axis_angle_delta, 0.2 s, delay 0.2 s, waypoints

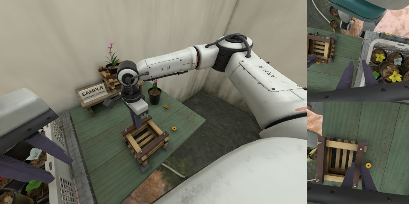R 429 -98 899, 0 0 -100, 98 22 0, 19. L 299 121 1047, 0 -1 -100, -54 84 0, 28. Base. Camera 144 -38 1304, 65 -33 -68, -45 -89 0

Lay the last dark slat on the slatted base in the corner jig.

right position: 0.0 0.0 -0.2; rotation: 0.06 -0.28 0.96 0.5; gripper: 2.9
base: 0.0 0.0 0.0
